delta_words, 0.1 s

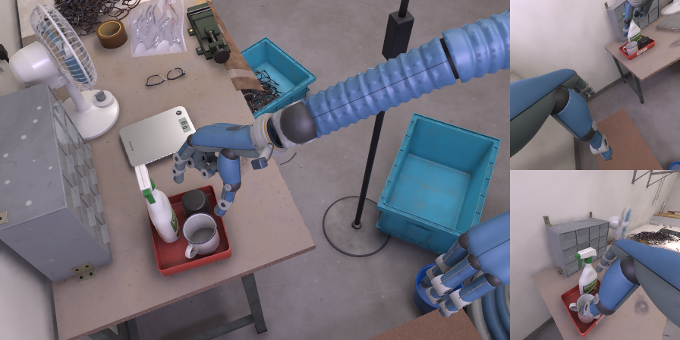R -202 919 558, -40 86 -32, -76 -12 64, 69, tips 27 10 198, 27 139 200, 11 70 120, -19 65 107. L 350 885 339, 0 100 0, 94 0 34, 154, tips 26 17 196, 37 -167 198, 7 -168 200, -22 -169 194. Camera 1149, -7 83 55, 100 8 0

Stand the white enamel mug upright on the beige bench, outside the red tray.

R left 1 down 2 tipaway 0 open 1t500500500i500500500m500500500r500500500 L down 1 tipaway 0
